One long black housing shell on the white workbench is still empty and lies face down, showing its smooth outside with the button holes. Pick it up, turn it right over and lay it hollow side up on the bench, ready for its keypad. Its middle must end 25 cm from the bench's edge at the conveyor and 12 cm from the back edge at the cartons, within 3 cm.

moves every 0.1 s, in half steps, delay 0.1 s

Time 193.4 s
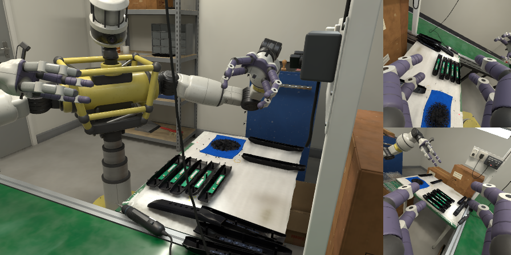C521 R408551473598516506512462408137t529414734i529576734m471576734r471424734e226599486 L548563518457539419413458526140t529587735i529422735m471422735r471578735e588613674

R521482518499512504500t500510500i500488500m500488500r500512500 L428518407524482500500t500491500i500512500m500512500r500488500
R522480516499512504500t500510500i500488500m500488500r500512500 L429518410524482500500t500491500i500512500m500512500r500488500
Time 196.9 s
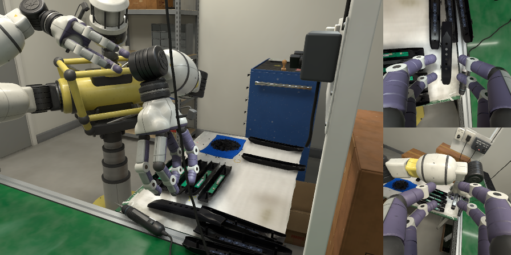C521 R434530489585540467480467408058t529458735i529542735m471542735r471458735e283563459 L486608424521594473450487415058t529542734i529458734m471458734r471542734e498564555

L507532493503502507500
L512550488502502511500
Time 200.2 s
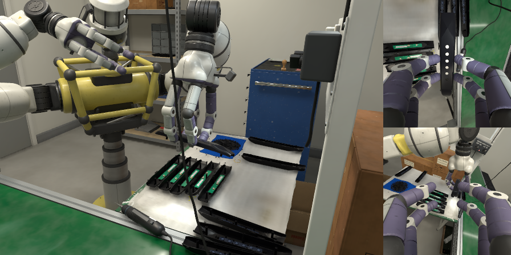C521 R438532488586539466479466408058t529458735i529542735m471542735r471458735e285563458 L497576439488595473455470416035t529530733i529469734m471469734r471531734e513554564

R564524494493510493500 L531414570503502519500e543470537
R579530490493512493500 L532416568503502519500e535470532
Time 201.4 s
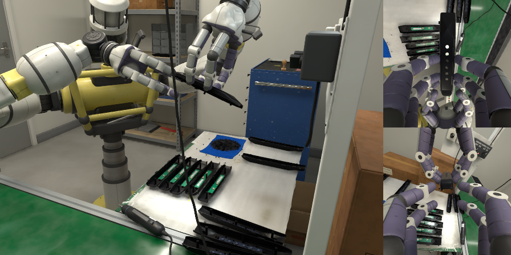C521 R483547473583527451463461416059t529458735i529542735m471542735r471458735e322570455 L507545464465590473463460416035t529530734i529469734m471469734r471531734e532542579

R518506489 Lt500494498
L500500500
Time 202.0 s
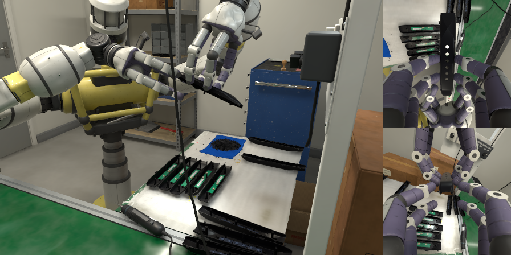C521 R485548471583527451463461416059t529458735i529542735m471542735r471458735e323571455 L507545464465590473463460416036t529531734i529469734m471469734r471531734e532542579

hold
L500500500
hold
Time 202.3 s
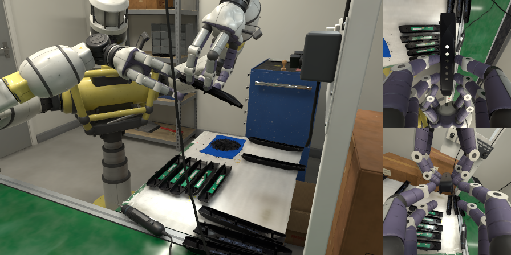C521 R485548471583527451463461416059t529458735i529542735m471542735r471458735e323571455 L507545464465590473463460416036t529531734i529469734m471469734r471531734e532542579

L500502500
hold
hold
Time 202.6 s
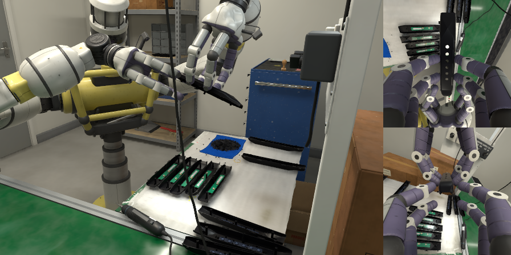C521 R485548471583527451463461416059t529458735i529542735m471542735r471458735e323571455 L507545464465590473463460416036t529531734i529469734m471469734r471531734e532543579

hold
R502502500t500512500i500488500m500488500r500512500
R504504499
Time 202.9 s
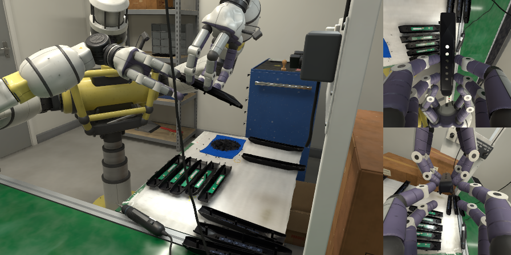C521 R485548471583527451463461416054t529460735i529540735m471540735r471460735e323571455 L507545464465590473463460416036t529531734i529469734m471469734r471531734e532543579

R504504499t500512500i500488500m500488500r500512500
R502502498t500501499i500498499m500498499r500502499
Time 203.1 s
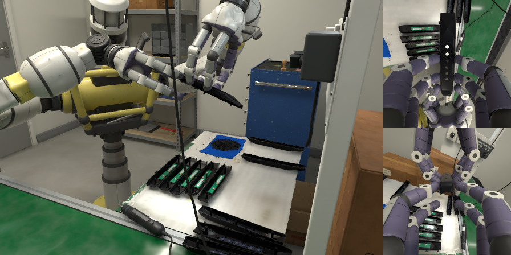C521 R486549471583527451463461416038t529468735i529532735m471531735r471469735e324572455 L507545464465590473463460416036t529531734i529469734m471469734r471531734e532543579

R502500498t500506497i500491496m500492496r500508496 Lt500492497i500513495m500512496r500487495
Rt500514494i500480492m500482492r500518492 Lt500490497i500515495m500514496r500485495
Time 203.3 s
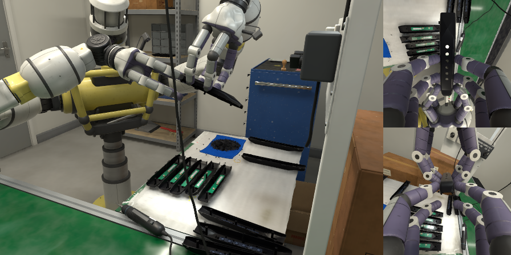C521 R486549471583527451463461416038t529468735i529532735m471530734r471470734e324572455 L507545464465590473463460416036t529531734i529469734m471469734r471531734e532543579

R502502498t500519493i500473490m500475491r500525491 L500500500t500489497i500517494m500516495r500483494
Rm500482493r500518493 Lt500493498i500511497m500510497r500489497
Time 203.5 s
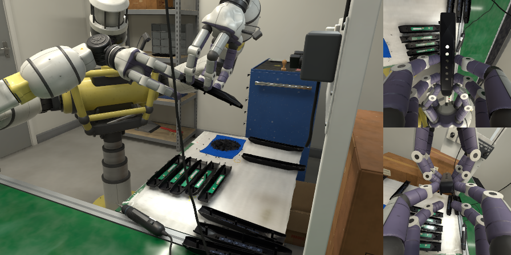C521 R486549471583527451463461416035t529469733i529530733m471514728r471486728e324572455 L507545464465590473463460416035t529530734i529469734m471469734r471531734e532543579

Rt500521493i500472490m500489497r500511497
Lt500492497i500513496m500512496r500487496
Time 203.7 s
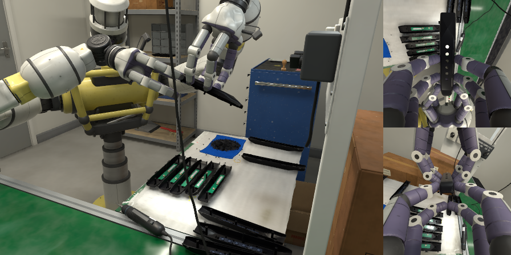C521 R486549471583527451463461416034t529470733i529530733m471511727r471489727e324572455 L507545464465590473463460416036t529530734i529469734m471469734r471531734e532543579

Lt500495498i500508497m500508497r500491497
Ri500471490 L500498500t500498499i500503499m500503499r500497499
Lt500501500i500499500m500499500r500501500
L502496502t500503500i500497500m500497500r500503500
L502494502t500505500i500495500m500495500r500505500
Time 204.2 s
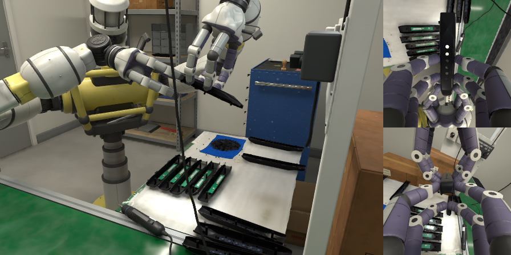C521 R486549471583527451463461416034t529470734i529530734m471511728r471489728e324572455 L507545464465590473463460416038t529532734i529468734m471468734r471533734e532542579

L505486505499498496500t500510500i500489500m500490500r500510500e502482511
R500498500496500501500 L511478506498496489500i500492500r500508500e503468521
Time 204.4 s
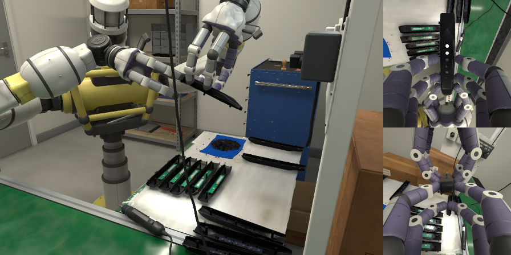C521 R486549471583527451463461416034t529470734i529530734m471511728r471489728e324572455 L507544464465590473463460416042t529534734i529466734m471466734r471534734e532542579

R500498502478494513500 L521468507494494485500e504464523
R500498502457486528500 L528468504493494483500
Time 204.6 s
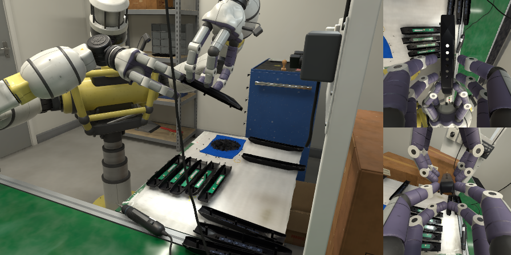C521 R486549471583527451463460416034t529470734i529530734m471511728r471489728e324572455 L508543465468591472463461416056t529541734i529459734m471460734r471541734e532539581

R500500500435478540500e468440509 L537480498491492480500
R500500500422474546500 L542492489491492480500t500500501m500500501
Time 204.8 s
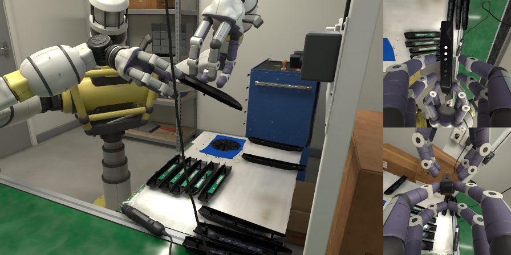C521 R486549471583527450471445422034t529470734i529530734m471511728r471489728e323568455 L511539465475592469462461416058t529542734i529458734m471458734r471542734e532536583

R498500502417472551500e463426516 L541504482493492481500
R498500500416472553500 L536512479493492483500
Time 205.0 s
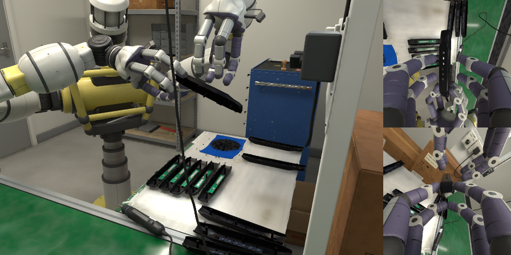C521 R487549471583526450493416446034t529470734i529530734m471511728r471490728e317557457 L517538464484592465462461416059t529542734i529458734m471457734r471542734e533534585

R498498500414470553500e466426523 L527514484494494485500
R500498500414470553500 L520508489496496489500
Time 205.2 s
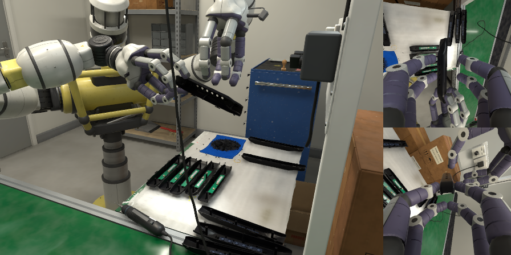C521 R487549471583526450515404475034t529470734i529530734m471511728r471489728e314550459 L521540461491592463462462416059t529542735i529458734m471458735r471542734e534535586

R498498500415472551500e472430526 L507508493
R498500500414472553500 L497514493
